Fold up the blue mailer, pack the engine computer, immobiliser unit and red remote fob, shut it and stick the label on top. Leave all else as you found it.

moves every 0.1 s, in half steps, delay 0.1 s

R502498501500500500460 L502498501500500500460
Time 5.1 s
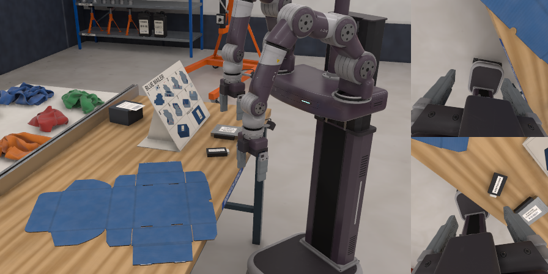C524 R523659653500600500446500584094e544537673 L535678577499600500446500584094e566560593

R491512511502500497460 L525498501502500497460
R473534528504500493460 L561496500505500491460
R458552542506500490460 L592494499506500490460
R449560549507500488460 L608492500507500488460
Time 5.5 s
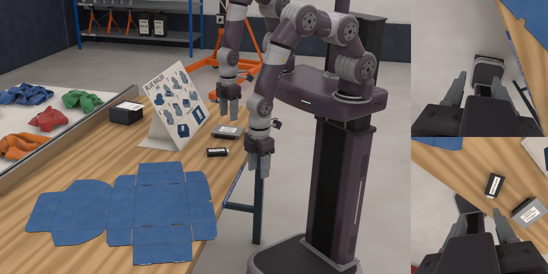C524 R519664657504600502446500584039e539540672 L543678577503600502446500584038e568559591

R451560550509500489476 L608492503508500486477
R457554544509498489500 L597492503508500486500
R470538531507498492500 L572494501506500490500
R488516516
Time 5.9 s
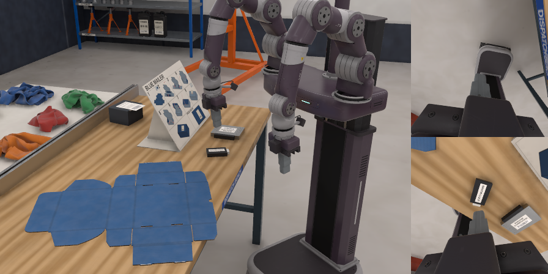C524 R509676666513599508446501584000e523551673 L564677577511599508446499584000e576555587

L509498501
hold
hold
hold
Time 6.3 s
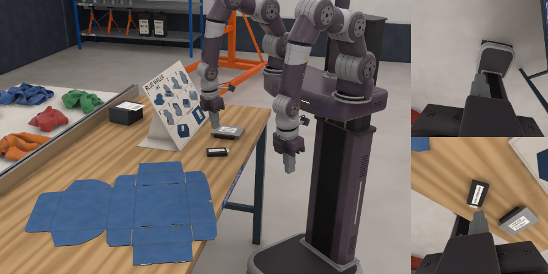C524 R508677667513599509445500584000e521554673 L566676577513599508446500584000e578554586

hold
R502496501
hold
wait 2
B502502498
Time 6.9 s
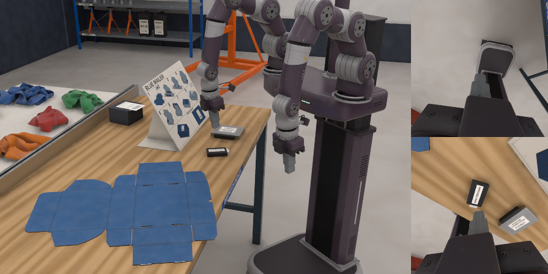C524 R508677667513599509445500584000e521553673 L566676577513599508446500584000e578554586

B507508492
B514517484
B521525476
B527532469
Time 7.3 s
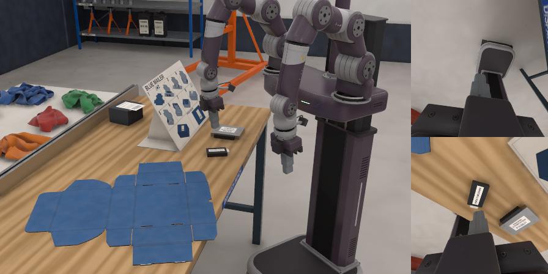C524 R508677666513599508447500585000e521553671 L564676575513599508448500585000e575554582

B533538463
B538543458
B542548453
B545550450
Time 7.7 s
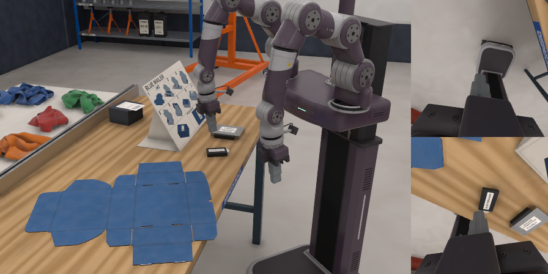C524 R505677656514599507457500590000e518553660 L551676559514599507457500590000e563554566

B546551449
B546552449
B545551450
L503498502 B542548453
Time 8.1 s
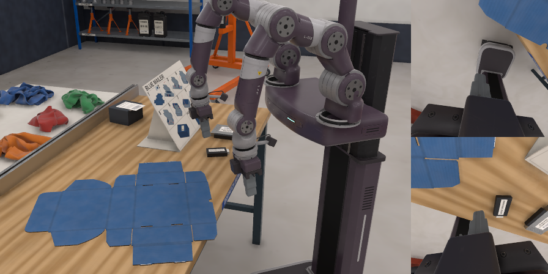C524 R499677643515599505470500596000e512553645 L530677540515599505471500596000e543554546

B539544457
B533538463
B528532469
B522525475
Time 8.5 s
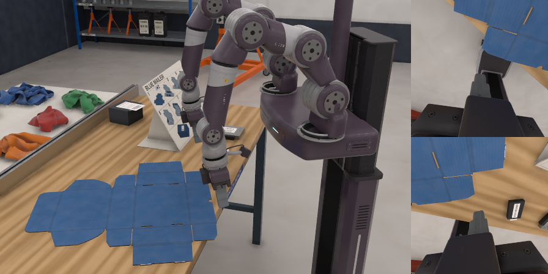C524 R492677632516599503483500599000e506553633 L510677526515599503484500599000e524554531

B515518483
B507509491
hold
hold
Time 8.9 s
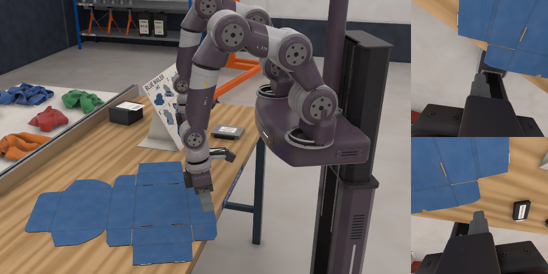C524 R488677628516599502488500599000e503553628 L500677522515599502489500599000e515554525

hold
hold
hold
hold
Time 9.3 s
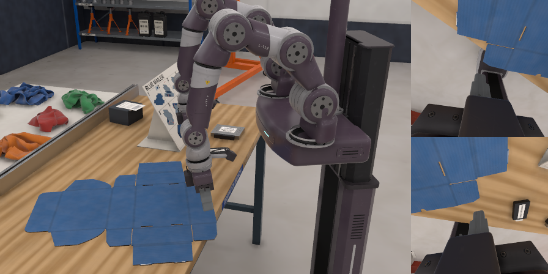C524 R489677629516599502488500599000e503553629 L501676523515599502489500599000e515554525

hold
hold
R498520508 L490540501
R489542514500502500500 L478582498500502500500
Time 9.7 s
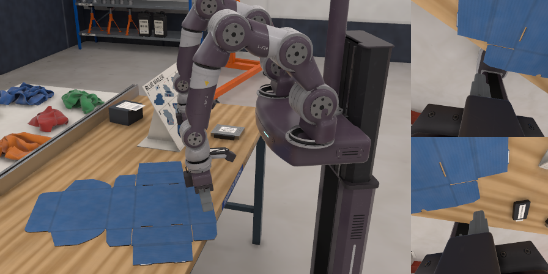C524 R489677629516599502488500599000e503553628 L501676522515599502489500599000e515554525

R484552518 L475594494
R482552517499502502500 L483584494
R487560513 L493566496
R490570508 L501552498
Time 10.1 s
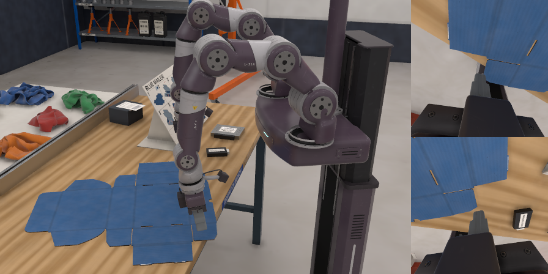C524 R486687632516599501490500599000e496563631 L496694522516599502490500599000e505570524

R495566504 L503538499
R499552502 L503526499
R500536500 L502516501
R501524498 L502510501
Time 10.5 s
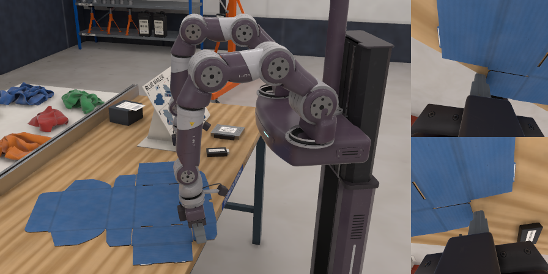C524 R484701633516599501490501599000e491575632 L496703521516599502490500599000e502579523

R503514499
R503510499 L503502499
hold
hold
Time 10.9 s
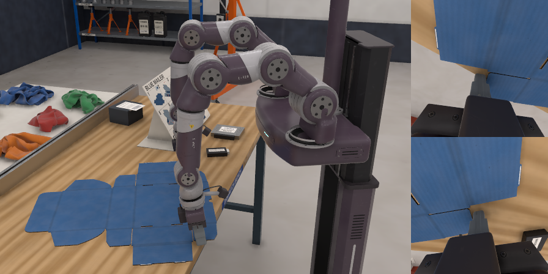C524 R484705633516599501490500599000e489579632 L496704521515599502490500600000e502580523

R500498500
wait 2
R503502499
R503504499
R503506499
hold
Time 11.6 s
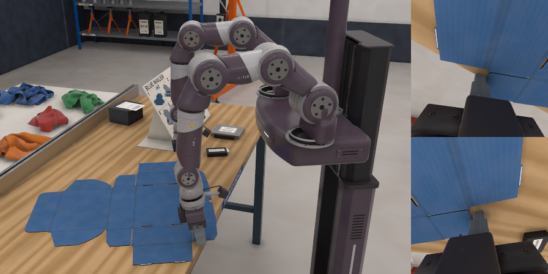C524 R484705633515599501490500599000e489580632 L496704521515599502490500600000e502580523

hold
hold
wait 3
R502502497501500498500 L501500503
R502500492 L501498505
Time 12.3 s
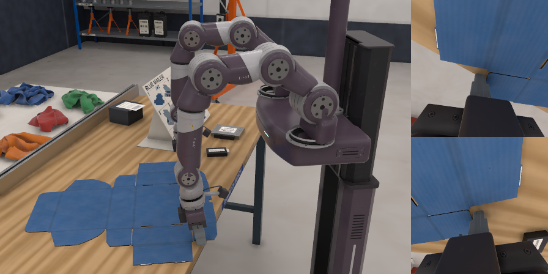C524 R484705633515599501490500599000e489580632 L496704521515599502490500599000e502580523

R503500488 L501496510
R504500486 L501496510
hold
hold
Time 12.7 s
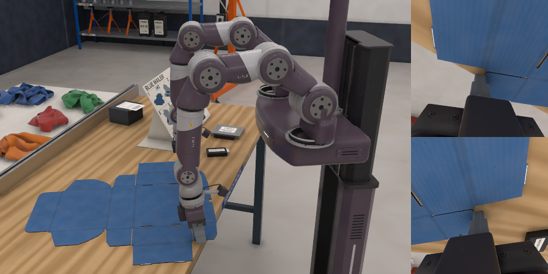C524 R484705632516599502490499600000e489580630 L496704523515599501490500599000e502580524

hold
hold
R502490497 L502488504
R503478495 L501478505
R503466490 L501468510
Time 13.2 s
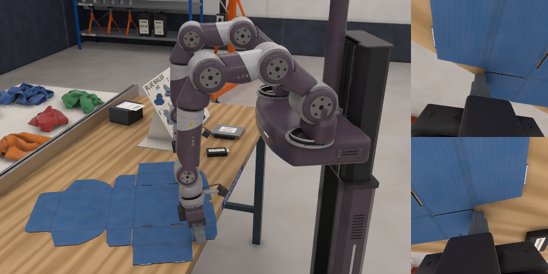C524 R484705631516599502490499599000e489579630 L496703523515599501490500599000e502579524

R506460487 L502462513
R506460483 L501458517
R505464484 L499462518
R502482501 L501482498
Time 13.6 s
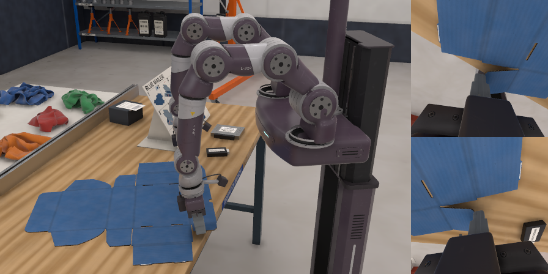C524 R484697629515599502490499600000e492572628 L496696525515599501490501599000e504572526

R499504521 L504506479
R497526524 L505526477
R501540514 L504540486
R501542505 L502542497
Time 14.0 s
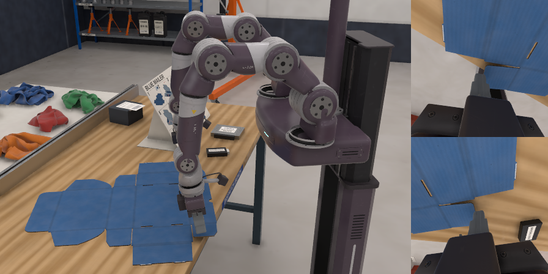C524 R484698632516599502490500599000e492572631 L496696522515599502490500599000e504572524

R503536499 L502536501
R502520497 L502522504
R501508494 L501508505
R502500492 L502500508
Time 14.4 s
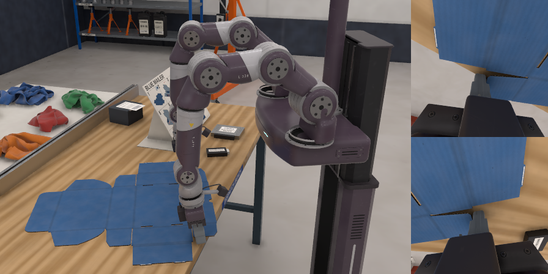C524 R484705632516599502490500599000e489579631 L496704522516599502490500599000e502579524

R503498490500500500500 L501498510
L500498507
hold
hold
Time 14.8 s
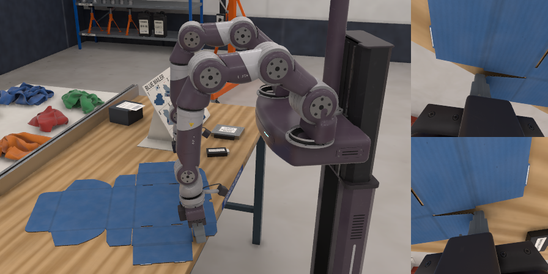C524 R484705631516599502490500599000e489580630 L496704524515599501490500599000e502579525

R501482494 L500482504
R503466490 L499466509
R504458486 L501458514
R507460481 L500458519
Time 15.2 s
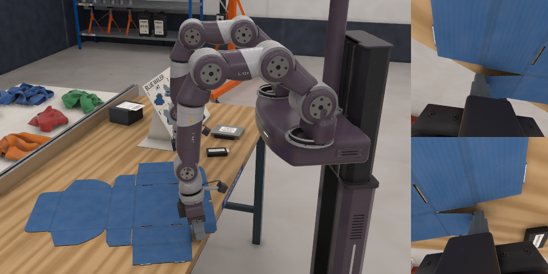C524 R484702630516599502490499599000e490576629 L496701524515599501490500599000e503576525

R506460475 L500460523
R506462471 L498462529
R505466465 L498466534
R507472462 L498470538
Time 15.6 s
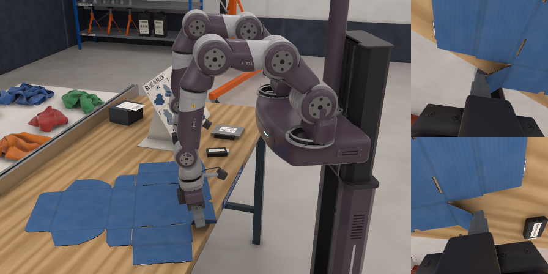C524 R485694626516599502490500599000e494569626 L495692529515599501490500600000e505569530

R506476459 L496476542
R506480455 L496482545
R506490452 L495490546
R507502450 L496500549
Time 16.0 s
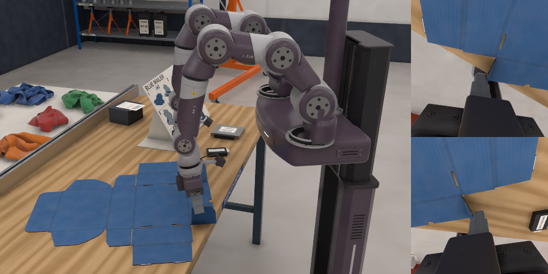C524 R486689617516599502490499599000e497564619 L494687538515599501490500600000e507564536

R507516446 L496516553
R506528440 L496530561
R505538445 L496540556
R506546455 L498544546
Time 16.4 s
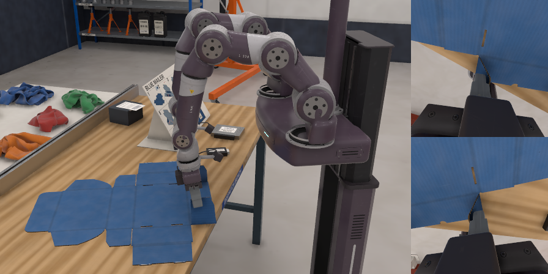C524 R487692605516599502490499599000e497567610 L493690549515599501490500599000e506568545

R506548466 L499548532
R506544475 L500544523
R501530487 L499530513
R501514494 L501514505500500500500
